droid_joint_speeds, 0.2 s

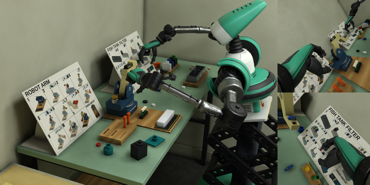R joints 119 52 -94 103 84 -52 30, 609 -110 156, 9 14 -99, 88 46 14, 37, tips 15 20 124, 24 71 125, 6 73 125, -10 40 66, -21 39 59. L joints 127 112 -92 109 139 -57 -50, 457 410 233, 44 -37 -82, -62 53 -58, 43, tips 15 -18 124, 24 -76 125, 6 -76 125, -10 -40 66, -21 -39 60. Torso joints 145. Base. Camera -161 1858 910, 35 -84 -41, -92 -39 2

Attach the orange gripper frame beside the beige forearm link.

[-0.20, 0.32, 0.14, -0.11, 0.49, 0.17, -1.35, 0.64, 0.005, 0.010, -0.002, 0.000, 0.000, 0.000, 0.000, 0.000, 0.000, 0.000, 0.000, 0.000, 0.000, 0.000, 0.000, 0.00, 0.01, 0.00, 0.00, 0.00, 0.00, 0.00, 0.55, 0.000, 0.000, 0.000, 0.000, 0.000, 0.000, 0.000, 0.000, 0.000, 0.000, 0.000, 0.000, 0.000, 0.000, 0.000, 0.000, 0.000, 0.000, 0.00]
